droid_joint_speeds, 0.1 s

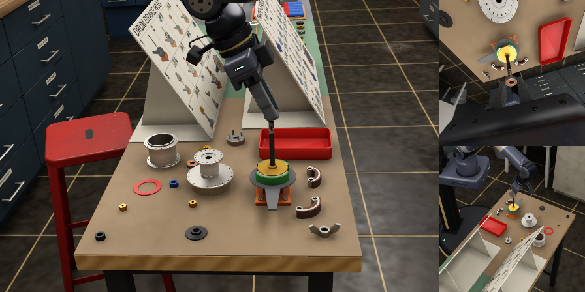R joints 33 46 62 -5 96 -12, 437 -269 174, -39 14 -91, -35 -94 0, 24. Torso joints 518. Camera 681 545 573, -16 -86 -48, -97 22 -7

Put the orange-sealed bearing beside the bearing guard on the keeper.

[0.00, 0.02, 0.05, 0.00, -0.07, 0.01, 1.00, 0.000]
